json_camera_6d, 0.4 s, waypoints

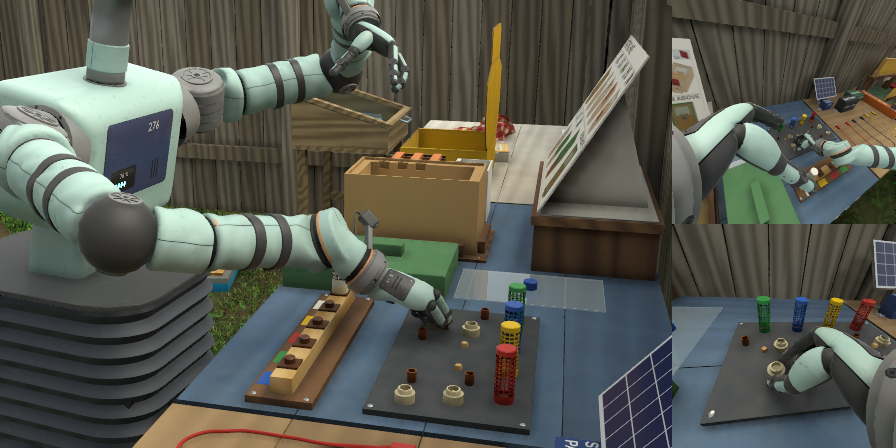R 139 135 1221, 43 59 68, 74 19 -64, 11, tips 13 22 105, 13 56 105, 5 37 62. L 44 -226 1331, -37 79 -48, -92 -23 32, 81, tips 13 10 103, 18 -89 104, 3 -89 105. Base. Camera 1351, 0 -96 -29
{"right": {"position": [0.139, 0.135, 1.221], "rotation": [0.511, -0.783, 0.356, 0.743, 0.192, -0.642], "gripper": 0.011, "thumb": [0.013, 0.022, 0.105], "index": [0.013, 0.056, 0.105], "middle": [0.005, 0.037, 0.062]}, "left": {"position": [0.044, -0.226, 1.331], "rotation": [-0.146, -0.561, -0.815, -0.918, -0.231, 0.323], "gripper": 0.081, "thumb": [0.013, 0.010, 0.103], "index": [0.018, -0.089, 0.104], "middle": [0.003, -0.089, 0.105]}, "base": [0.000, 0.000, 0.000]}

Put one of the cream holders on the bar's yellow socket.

{"right": {"position": [0.133, 0.121, 1.218], "rotation": [0.509, -0.783, 0.358, 0.745, 0.192, -0.638], "gripper": 0.000, "thumb": [0.013, 0.030, 0.103], "index": [0.013, 0.050, 0.104], "middle": [0.005, 0.037, 0.058]}, "left": {"position": [0.044, -0.226, 1.331], "rotation": [-0.146, -0.560, -0.815, -0.918, -0.230, 0.323], "gripper": 0.081, "thumb": [0.013, 0.010, 0.103], "index": [0.018, -0.089, 0.104], "middle": [0.003, -0.089, 0.105]}, "base": [0.000, 0.000, 0.000]}
